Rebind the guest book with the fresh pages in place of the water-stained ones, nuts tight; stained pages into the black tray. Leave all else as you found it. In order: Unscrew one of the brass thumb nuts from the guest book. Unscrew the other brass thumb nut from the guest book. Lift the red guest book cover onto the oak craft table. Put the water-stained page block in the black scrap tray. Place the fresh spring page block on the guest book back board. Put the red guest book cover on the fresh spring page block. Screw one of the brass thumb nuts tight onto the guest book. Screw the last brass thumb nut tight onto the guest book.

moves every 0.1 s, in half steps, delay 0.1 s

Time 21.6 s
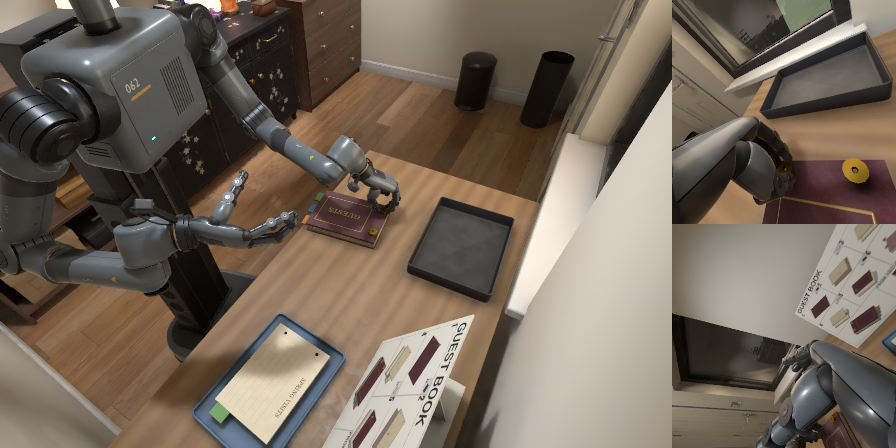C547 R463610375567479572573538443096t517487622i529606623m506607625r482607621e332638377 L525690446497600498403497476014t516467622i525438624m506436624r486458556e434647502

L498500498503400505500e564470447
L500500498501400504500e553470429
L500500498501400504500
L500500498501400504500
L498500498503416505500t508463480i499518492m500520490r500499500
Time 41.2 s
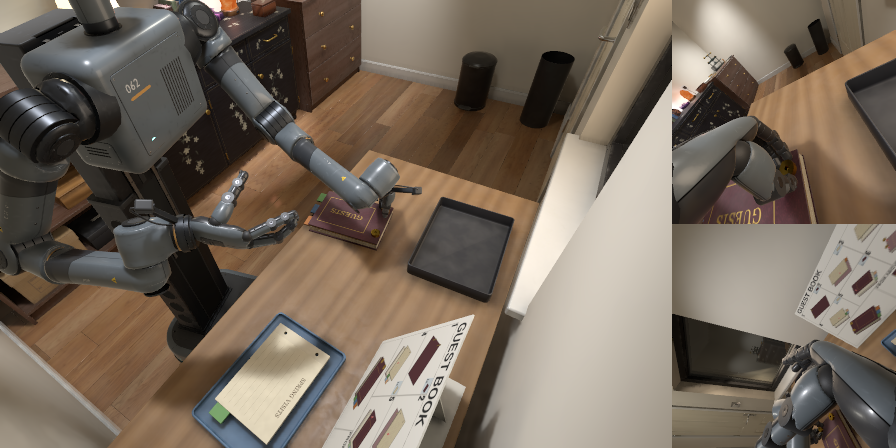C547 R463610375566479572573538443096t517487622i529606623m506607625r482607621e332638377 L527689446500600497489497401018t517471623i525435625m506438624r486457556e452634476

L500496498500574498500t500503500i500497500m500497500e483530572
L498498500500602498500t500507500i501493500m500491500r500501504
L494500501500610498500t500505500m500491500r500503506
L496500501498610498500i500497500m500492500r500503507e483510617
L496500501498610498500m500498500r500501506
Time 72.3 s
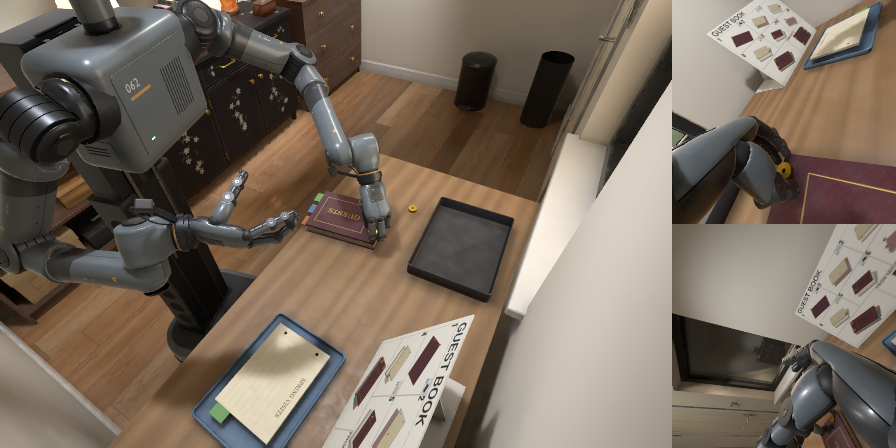C547 R463610375567479572573538443096t517487622i529606623m506607625r482607621e332638378 L517689426500600503483497599032t517478624i526429624m506429624r487460567e470612520

L504496499500582500500
L505496497500590500500
L505496497500602500500
L503498496498610500500
L503500494500610500500
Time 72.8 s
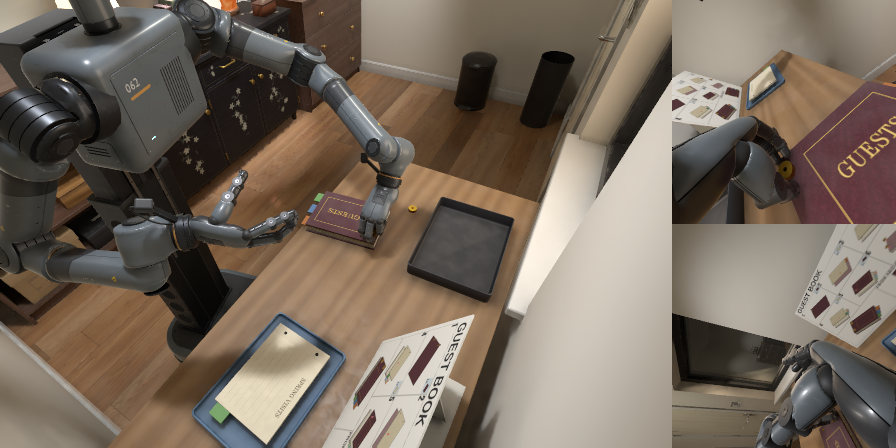C547 R463610375567479572573538443096t517487622i529606623m506607625r482607621e332638378 L517689426502600502557497582032t517478624i526429624m506429624r487460567e476610505

L501498496500578500500
L498496498502536500500
L500498502502508500500
hold
hold
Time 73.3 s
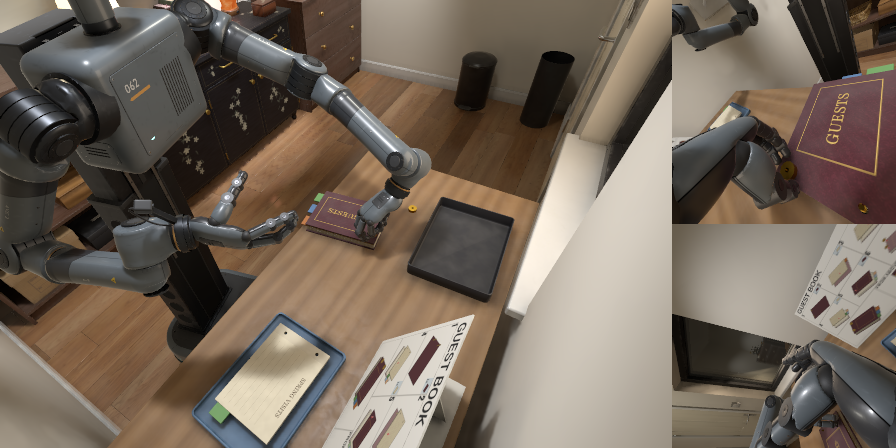C547 R463610375566479572573538443096t517487622i529606623m506607625r482607621e332638378 L517689426502600501588498548032t517478624i526429624m506429624r487460567e477608485

hold
hold
L500500498
hold
hold
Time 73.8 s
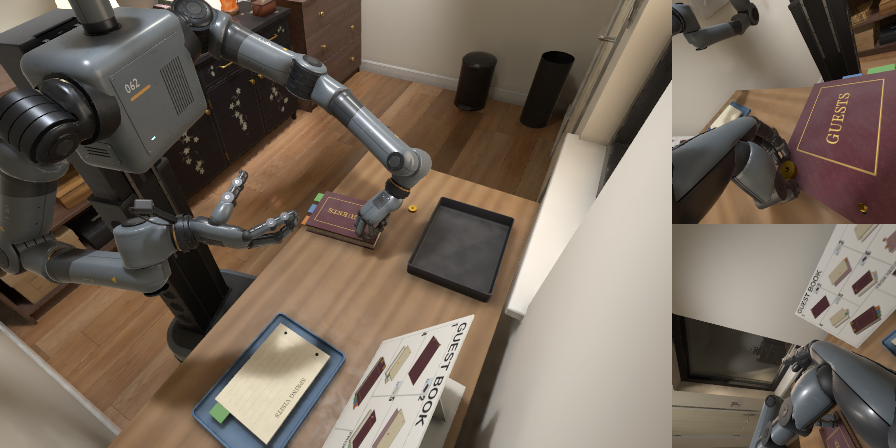C547 R463610375566479572573538443096t517487622i529606623m506607625r482607621e332638378 L517689425502600501587497548032t517478624i526429624m506429624r487460567e477608484

hold
hold
L504500503t500496500i500502500m500504500
L505502505500502500500t500491500i499508500m500509500
Lt500489500i499510500m500511500
Lt500496500i499509500m500505500
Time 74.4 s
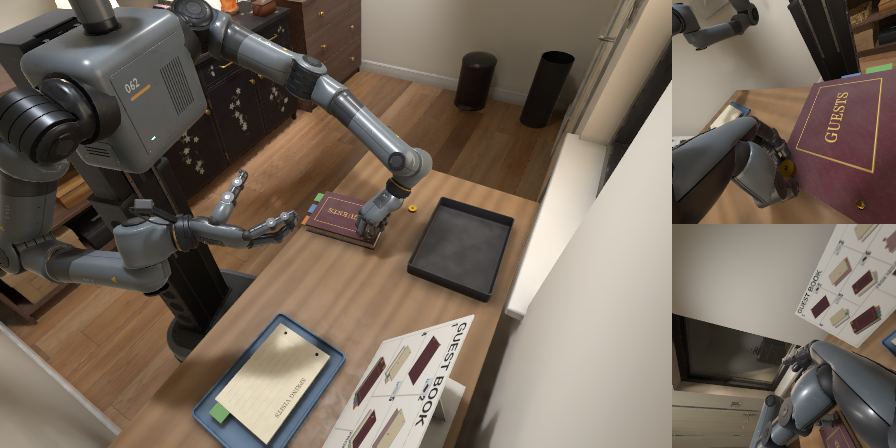C547 R463610375566479572573538443096t517487622i529606623m506607625r482607621e332638378 L518689426502600501588498548026t517474624i526431624m506432625r487460567e477608483

Lt500496500i500498500m500499500
Lt501485495i499507498m500507497r500500499
Lt504469487i499515495m500515493r500500497
L500500500500492500500t506459478i498524491m500522489
L498500500500454500500t505467483i498520492m500518491r500500497e504506567
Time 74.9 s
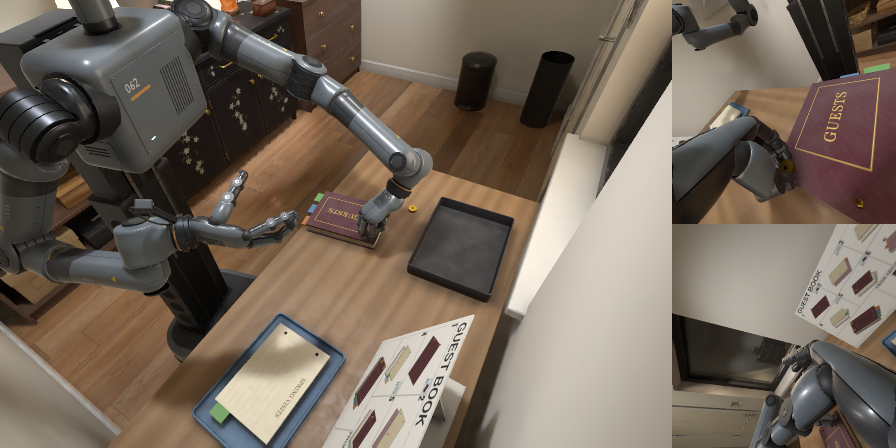C547 R463610375566479572573538443096t517487622i529606623m506607625r482607621e332638378 L518689426502600501588498548014t517467623i525435625m506437624r487460565e477608484

L498498500500412500500t503473488i499517494m500515493r500500497
L497498504500392502500t504471487i499518494r500500497
L497498504500390502500t505467484i498519493m500517492r500500497
L496498501500402502500t506463481i498521492m500519491r500500497e483494592
L494498499498414502500t506462479i498522491m500520490
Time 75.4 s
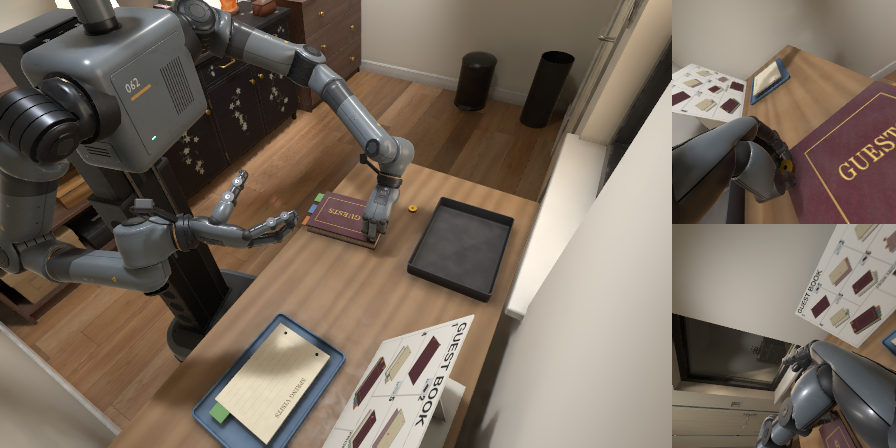C547 R463610375566479572573538443096t517487622i529606623m506607625r482607621e332638378 L518689426501600504525496597013t517467623i525435624m506438624r487460560e474609513

L494498497498420502500t506463480m500519490r500499498e474514555
L494498497498420502500i498521492r500499498
L495496495498420502500
L497496495500416502500t506465482m500519491r500499499
L499496494500402500500
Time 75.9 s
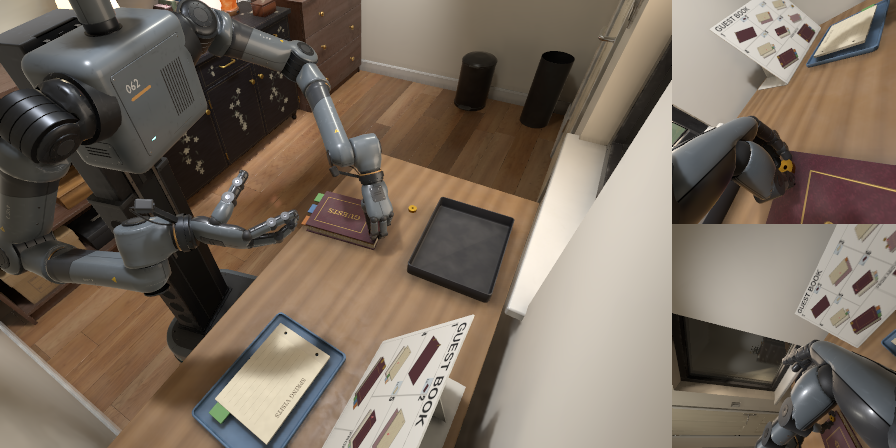C547 R463610375566479572573538443096t517487622i529606623m506607625r482607621e332638377 L517689426498600503459497591013t516466623i525435624m506438624r487459557e468615521

L501496494500392500500t506466483i498520492m500518491r500499499
L501496496500388500500t506467484i498519493m500517492r500499499
L503496496502386500500t505468484i499518493m500516492
L503498496502386500500t505468485e473544405
L503498496502388500500
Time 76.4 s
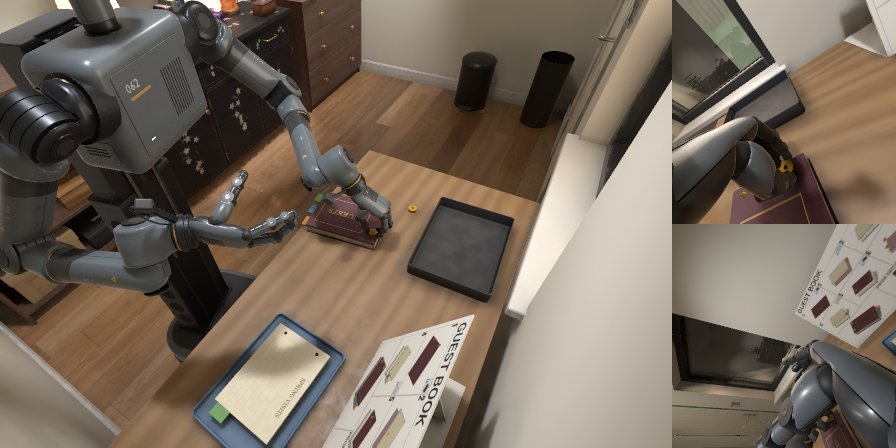C547 R463610375566479572573538443096t517487622i529606623m506607625r482607621e332638377 L517689425496600500402497519013t517467623i525435624m506438624r486457556e454635511

L503498496502388500500
L503498496502388502500t505467484
L503498496502388502500e500482377
L500498498504408503500t503480493i499511497m500509496
L498498498502452502500t500498500i500501500m500501500
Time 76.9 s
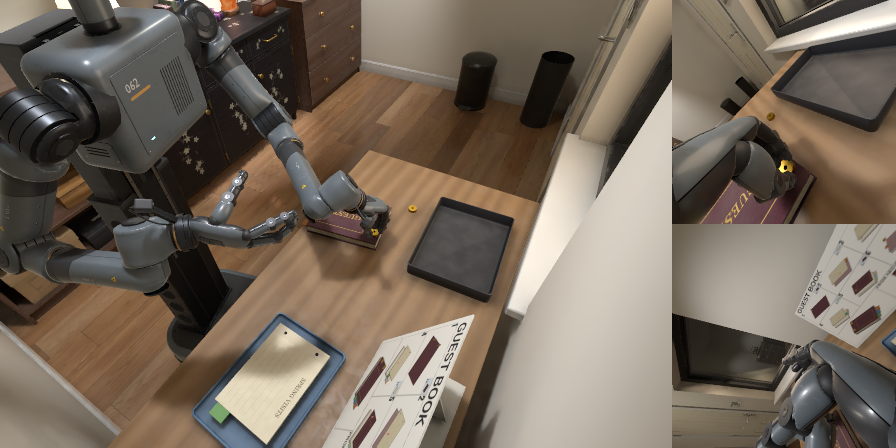C547 R463610375567479572573538443096t517487622i529606623m506607625r482607621e332638378 L517689425498600497433497426013t517467623i525436624m506438624r486457556e450638482

Lt500501500i500499500m500499500
L498496502t500501500i500499500m500499500
L498496500500522500500t500501499i500498499m500498499
L500496500500564498500t500502500i500498500m500498500
L498496502501596496500t500509500i501493500m500492500r500501503
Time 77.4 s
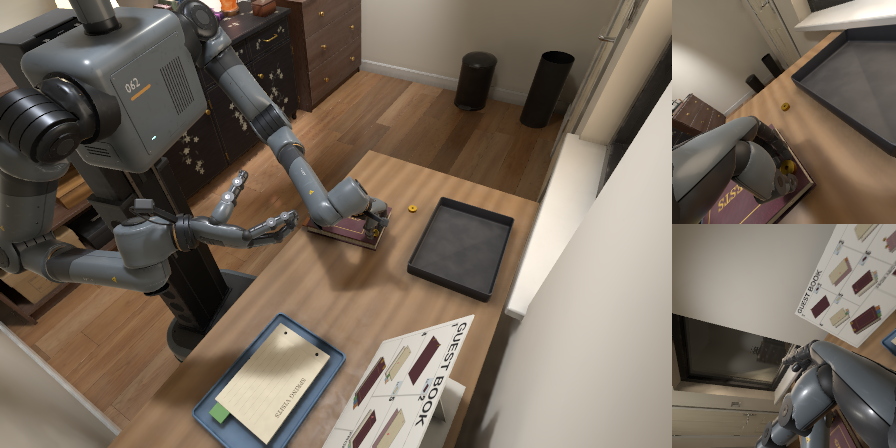C547 R463610375566479572573538443096t517487622i529606623m506607625r482607621e332638378 L517689424498600497445497416019t517470623i525433625m506436624r486457556e450636477

L496496501500610498500t500508500m500492500r500502506e509508619
L496500501500612498500t500506500i500497500r500503507
L498500502498610498500i500501500m500499500r500501506
L498500502498610500500r500500505e521466604
L498498502498610500500
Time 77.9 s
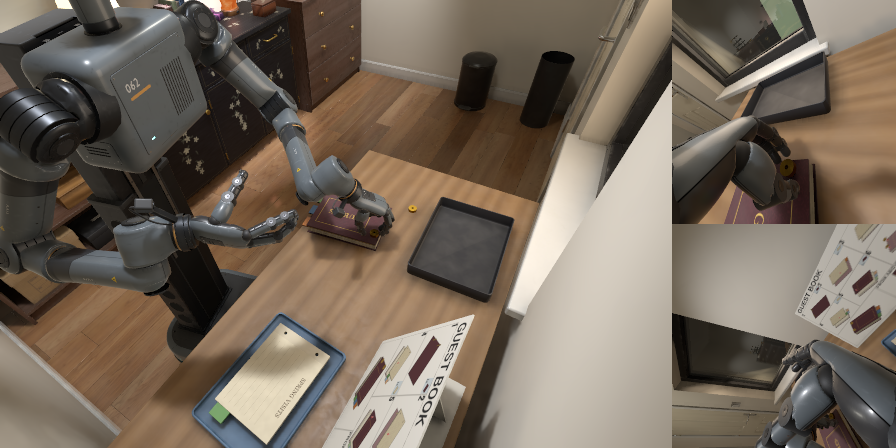C547 R463610375566479572573538443096t517487622i529606623m506607625r482607621e332638377 L517688425498600501400498508033t517478623i526428625m506428624r487460564e454635510

L498498502498610500500
L500498502496610499500r500500501e551422556
L500500502496606499500
L504500503498594500500
L504500503498584500500
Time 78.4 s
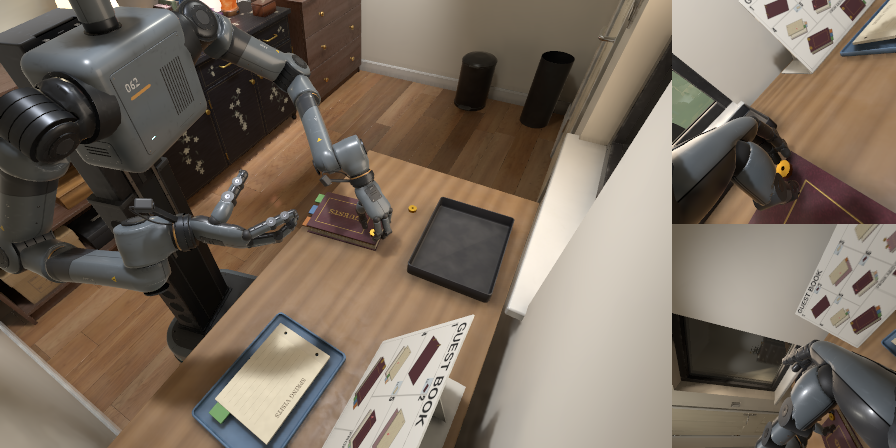C547 R463610375566479572573538443096t517487622i529606623m506607625r482607621e332638378 L516689425499600503445497584033t517478623i526428625m506428624r487460567e464620521

L506498503500580500500e545448470
L506496501500580500500
L504496499500582502500
L505496497498594502500
L503498496498606500500
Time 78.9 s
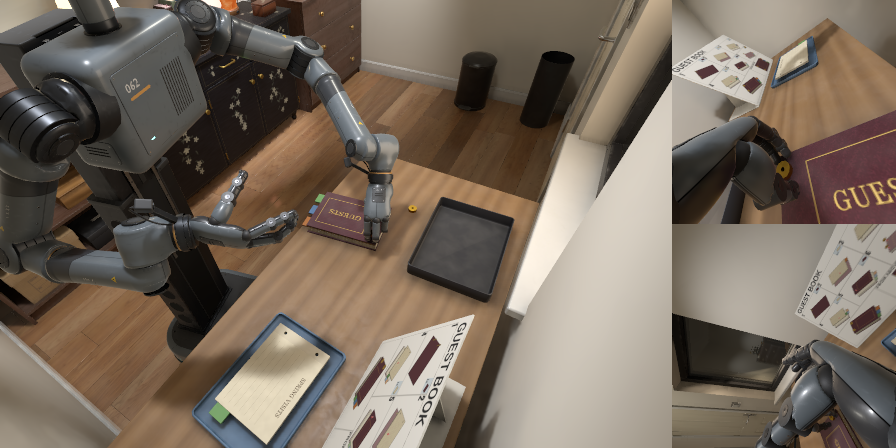C547 R463610375567479572573538443096t517487622i529606623m506607625r482607621e332638378 L517689426502600504519496598033t517478623i526428625m506429624r487460567e474608513

L501498494500610500500
L501500496502604500500
L499498496500566502500
hold
L500498502502504500500
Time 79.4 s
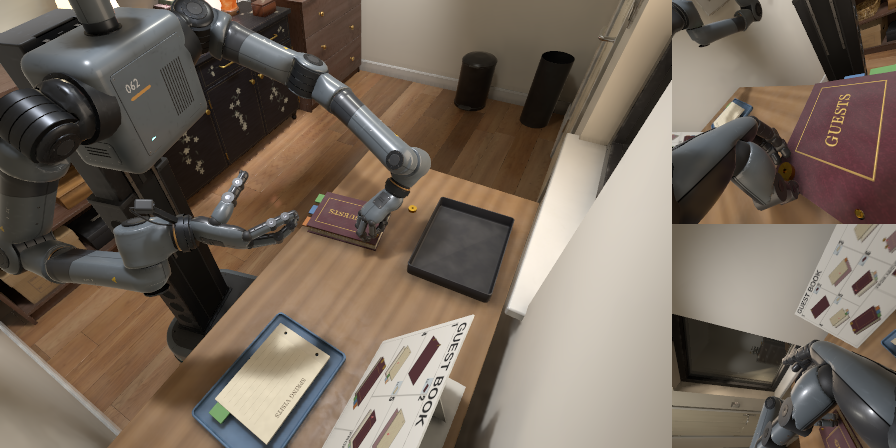C547 R463610375567479572573538443096t517487622i529606623m506607625r482607621e332638378 L518689425502600500587498549033t517478623i526429625m506429624r487460567e477608485

hold
Lt500498500i500503500m500502500
L506500499502498500500t500493500i499508500m500508500
L510502501t500489500i499511500m500511500
Lt500490500i500505500m500507500
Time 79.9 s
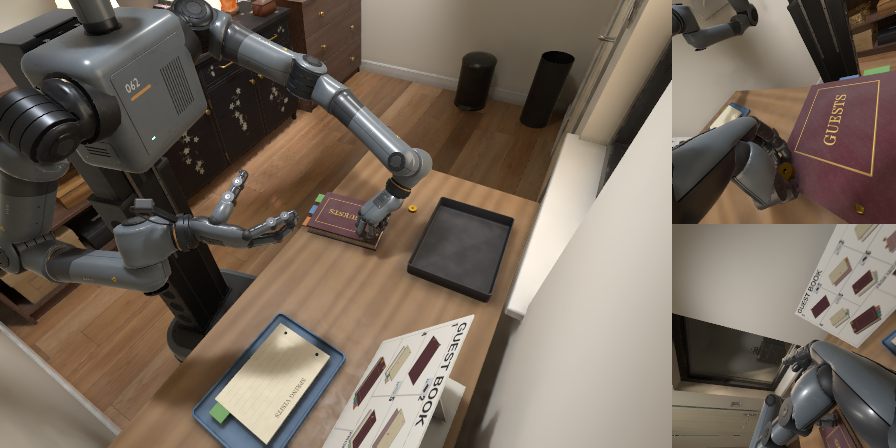C547 R463610375566479572573538443096t517487622i529606623m506607625r482607621e332638378 L518689425502600501588497548028t517476623i526431625m506431624r487460567e477607483

L504502503t500497500i500501500m500499500
Lt501494498i500505498m500503498
Lt503478492i499515495m500513495r500500498
L500500500t505464483i498523491m500521490r500500497
L500500500500492500500t506461479i498525490m500521489
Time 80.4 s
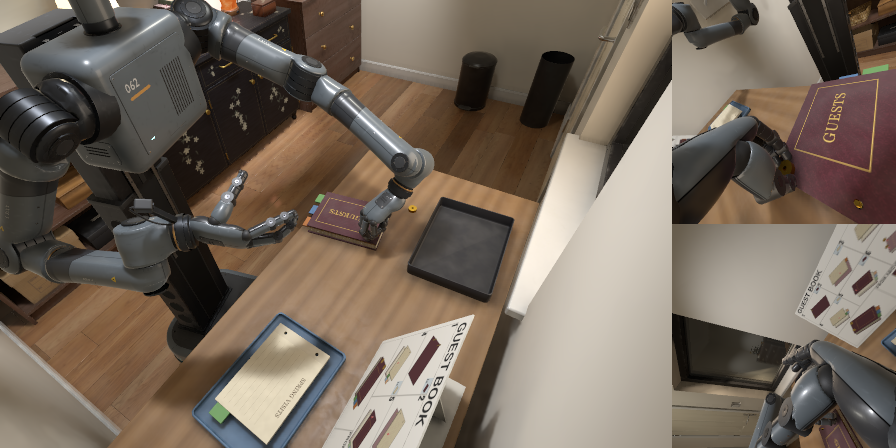C547 R463610375566479572573538443096t517487622i529606623m506607625r482607621e332638378 L519689426502600502588497548017t517469623i525435625m506436624r487460566e476607481

L500500502502454500500t506460479i498525490m500521490r500500497e506504570
L498498502502414500500m500520490r500500497
L495498503500394502500
L495498503498390502500t506462480r500500497e484500625
L496498501498400502500t505464482i498523491m500519491
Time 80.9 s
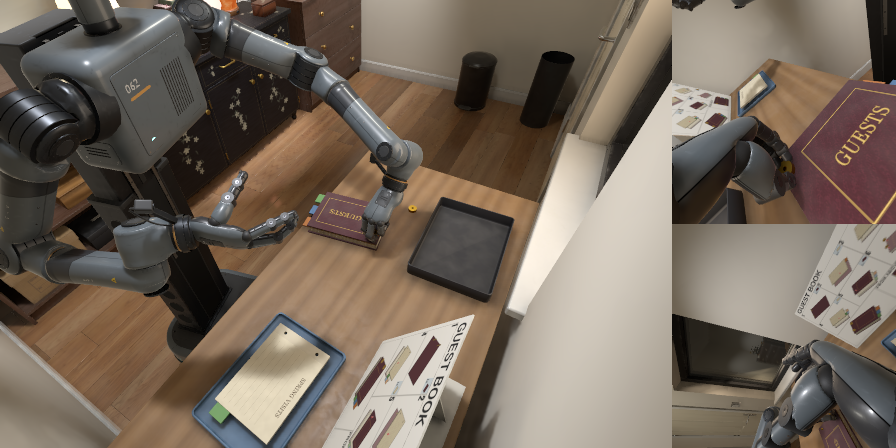C547 R463610375566479572573538443096t517487622i529606623m506607625r482607621e332638377 L519689426501600504552496585014t517468623i525437625m506438624r487460562e477609501

L494498499500412502500t505465483i498522491m500518491r500500497
L492498497500420502500t505467484i498520492m500517492r500499497e476510553
L492498497498424502500t505469486m500516493e468530542
L492498497498424502500i498519493
L494498497500418500500t505470487r500499499
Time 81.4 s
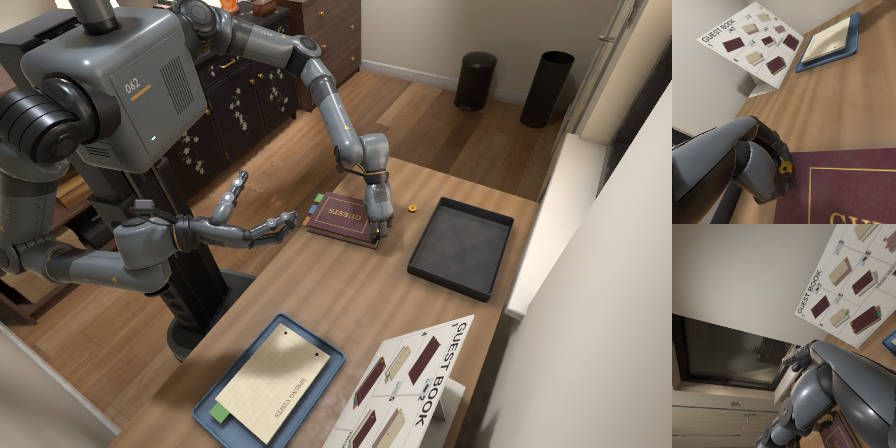C547 R463610375566479572573538443096t517487622i529606623m506607625r482607621e332638378 L518689426498600504473496596014t516468623i525437625m506438624r487459557e471610520

L497498495500404500500m500515493
L499498496500394500500t504471487r500499499
L501498496500388500500t504471488i499518494
L501498496502386500500t504472488e464562428
L501498496502388500500m500514494
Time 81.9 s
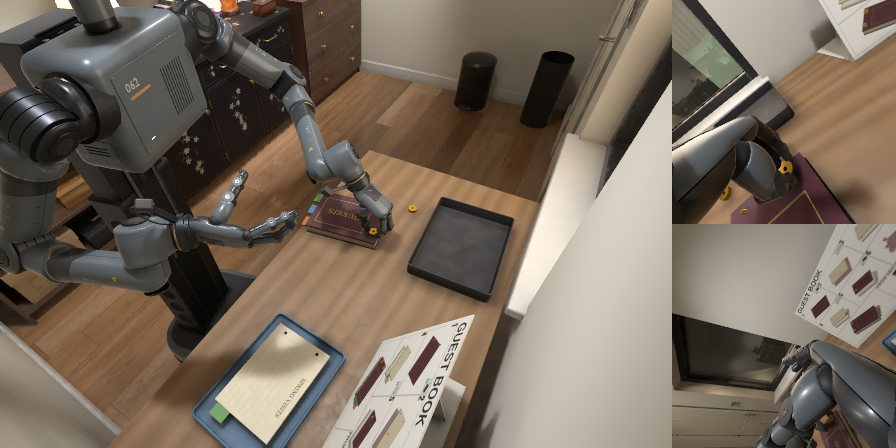C547 R463610375566479572573538443096t517487622i529606623m506607625r482607621e332638378 L518689426496600500408496540014t517469623i525437625m506438624r486458556e458629516

L503498496502388502500
L501498496502388502500t504473489i499516494m500512495e486520389
L501498496502388502500
L501500496502388502500
L498500498504406503500t502483495i499510497m500507497
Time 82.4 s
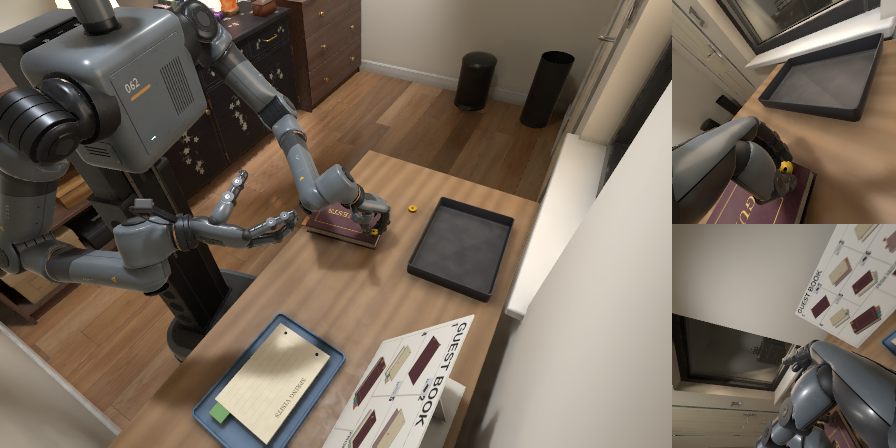C547 R463610375566479572573538443096t517487622i529606623m506607625r482607621e332638377 L518689425498600497419496442015t517469623i525438625m506439624r486457556e452637490

L496500497504448503500t500497500i500501500m500501500
L498498498t500501500i500499500m500499500
Lt500501500i500498500m500499500
L498496500500518500500t500501500i500498500m500498500
L498496498498560498500t500501500i500498500m500497500e504514567
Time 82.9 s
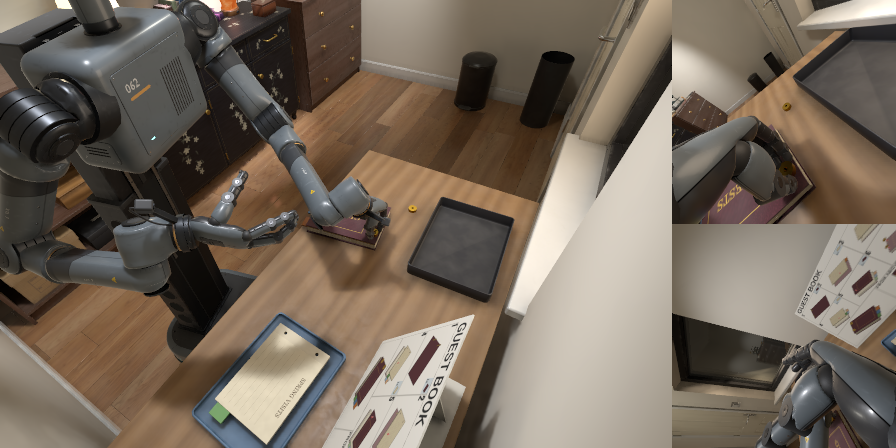C547 R463610375566479572573538443096t517487622i529606623m506607625r482607621e332638378 L518689425499600497450497414019t516472624i525435625m506437624r486457556e451636477

L498496500498594498500t500506500i501493500m500492500r500501503
L496500501500608498500m500491500r500501505
L496500501500612498500t501505500i500495500m500493500r500501505e514490615
L496500501498612498500i500499499m500499500r500501506
L498498502498610500500r500501505
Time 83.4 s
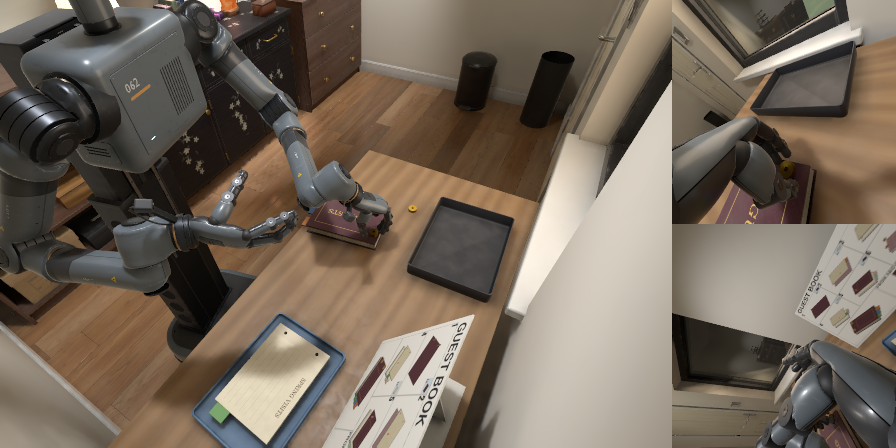C547 R463610375566479572573538443096t517487622i529606623m506607625r482607621e332638378 L517688425497600499403497475033t516477624i526428625m506427625r487459560e454637500

L498498502498610500500r500501505e528450589
L498498502496610499500
L500498502496610499500
L502500502498606500500t500499500
L504498503498594500500
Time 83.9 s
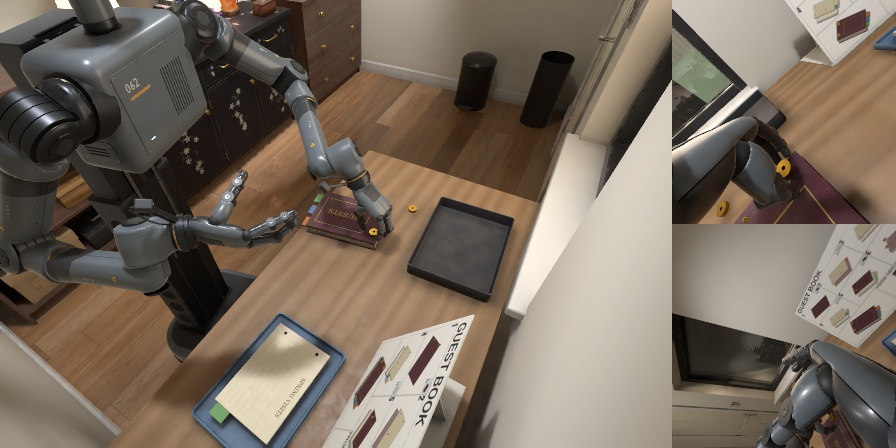C547 R463610375566479572573538443096t517487622i529606623m506607625r482607621e332638378 L516689425497600503428496570033t517478624i526429624m506428625r487460566e462623521

L506498503498582500500
L506498501498578500500
L506498501498576500500
L504496499500578500500
L504496499500588500500
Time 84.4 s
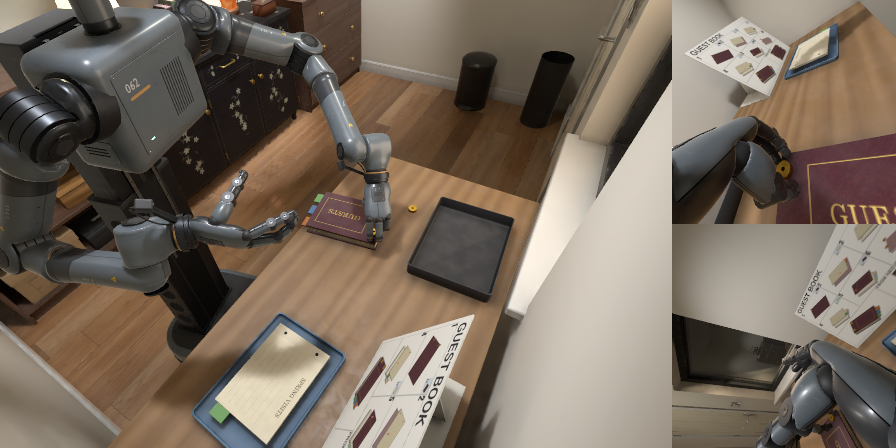C547 R463610375567479572573538443096t517487622i529606623m506607625r482607621e332638378 L517689426500600504499496600032t517477624i526429624m506429625r487460567e474607517

L505496497500602500500
L503500494500610500500
L501500494500610500500
L499498496500578502500
L498496498502536502500
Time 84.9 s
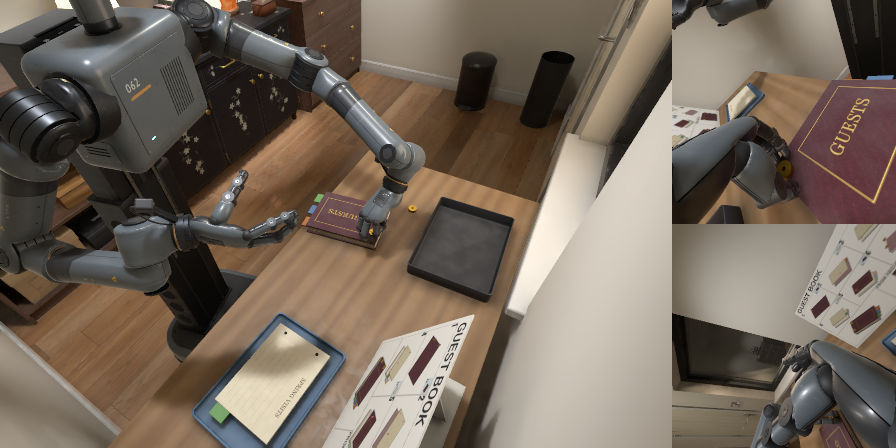C547 R463610375567479572573538443096t517487622i529606623m506607625r482607621e332638378 L518689426503600502579496561032t517477624i526429624m506429625r487460567e477607491

hold
hold
L500500500500498500500
hold
Lt500496500i500503500m500504500
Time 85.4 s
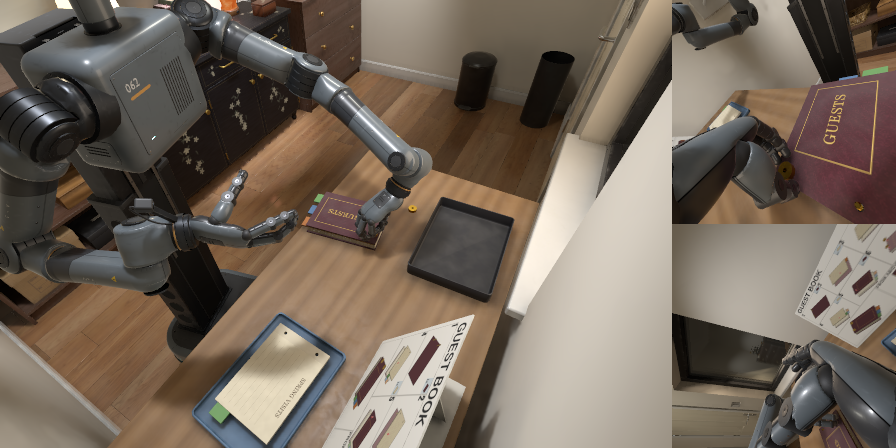C547 R463610375566479572573538443096t517487622i529606623m506607625r482607621e332638378 L518688426502600502588497548032t517477624i526429624m506429625r487460567e477607484

L502502500t500491500i499508500m500509500
L506502501t500489500i499511500m500511500
L504502501498500500500t500494499i500502500m500503499
L502500498t502481493i499508497m500509495r500500498
Lt504466484i499515494m500516491r500500497
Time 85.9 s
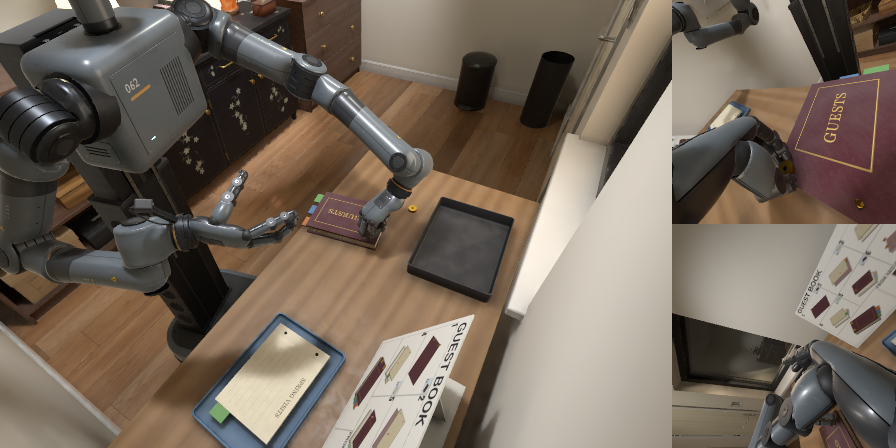C547 R463610375566479572573538443096t517487622i529606623m506607625r482607621e332638377 L518689426502600501587497548018t517470624i525435625m506436625r487460567e477607483

Lt504466484i499517494m500517492
Lt503471487i499515495m500516493r500500497
L498498498500486500500t503468484i499518493m500518491r500500497
L498498500500446500500t503471486i499516494m500516492e509502580
L497498504502408502500t502475489i499513496m500514494r500500497
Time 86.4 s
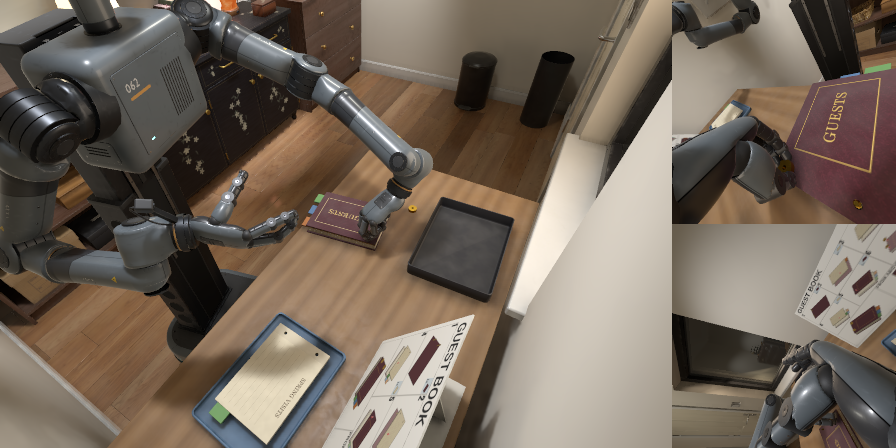C547 R463610375566479572573538443096t517487622i529606623m506607625r482607621e332638377 L518689425502600501583497556014t517467622i525436624m506436624r487460562e478607490

L497498506500390502500t504471487i499514495m500516493
L495498503500392502500t505467484i499516494m500518492r500499497
L494498501500406502500t506463481i499518493m500521490
L494498499498420502500i499519493r500499498
L494498499498426502500r500499498
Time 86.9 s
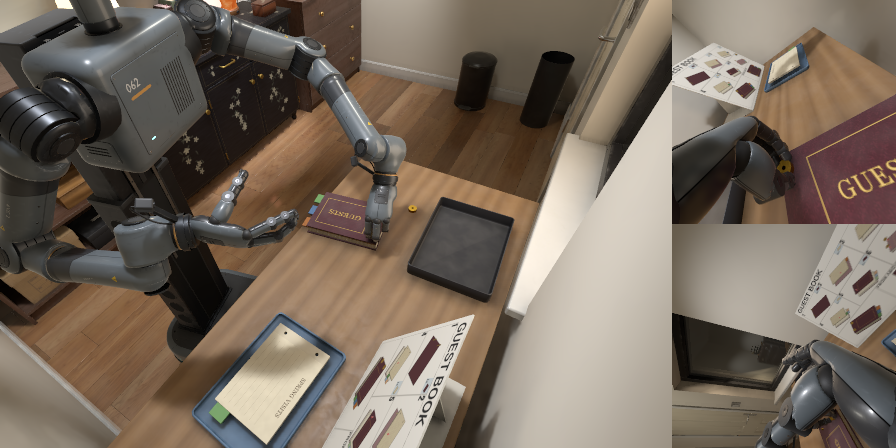C547 R463610375566479572573538443096t517487622i529606623m506607625r482607621e332638377 L518689426501600504514496599014t516467622i525437624m506435624r487459558e475607513

L494496499500426502500t507463480e474524537
L494496497500426502500
L496496497500422500500
L498496498500408500500
L501496496500394500500
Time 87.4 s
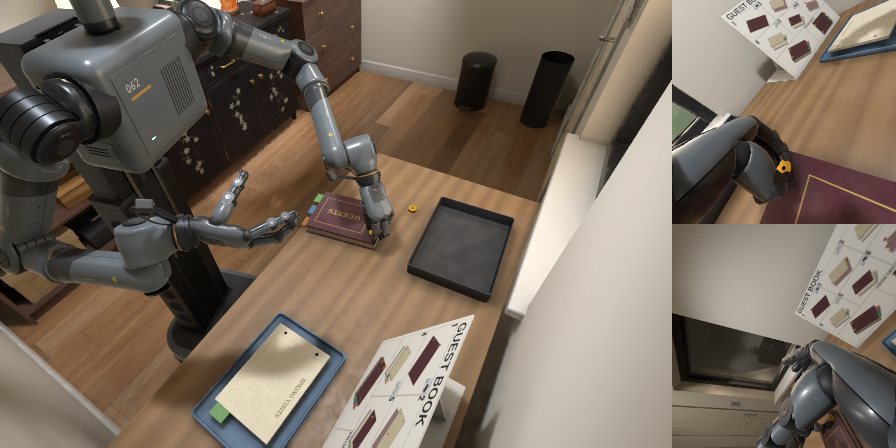C547 R463610375566479572573538443096t517487622i529606623m506607625r482607621e332638377 L517689425498600503447496585014t516467622i525437624m506435624r487458556e468615521

L503496496500388500500
L502496498502388500500e464562430
L502496498504388501500
L502498498504386501500
L502498498502386500500e486524389
